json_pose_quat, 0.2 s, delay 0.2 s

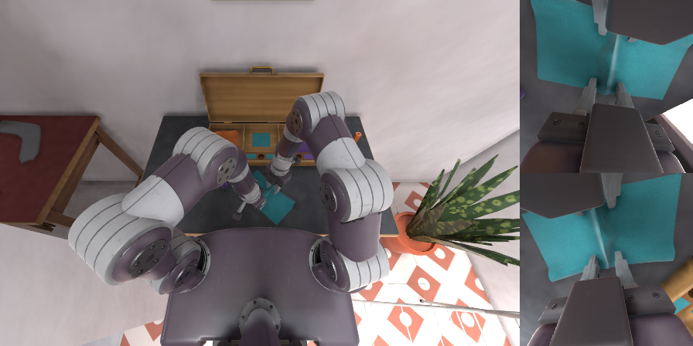R 375 -56 816, -14 14 -98, 72 70 0, 32. L 306 12 815, 14 -14 -98, -70 -72 0, 36. Base. Head 0 60. Camera 6 -1 1577, 50 0 -86, 0 -100 0
{"right": {"position": [0.375, -0.056, 0.816], "rotation": [0.095, -0.388, -0.916, -0.038], "gripper": 0.032}, "left": {"position": [0.306, 0.012, 0.815], "rotation": [0.037, 0.922, -0.373, 0.092], "gripper": 0.036}, "base": [0.000, 0.000, 0.000], "head": [-0.001, 1.046]}

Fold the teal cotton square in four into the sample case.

{"right": {"position": [0.374, -0.056, 0.811], "rotation": [0.094, -0.388, -0.916, -0.040], "gripper": 0.017}, "left": {"position": [0.306, 0.012, 0.812], "rotation": [0.037, 0.921, -0.376, 0.092], "gripper": 0.015}, "head": [-0.002, 1.044]}
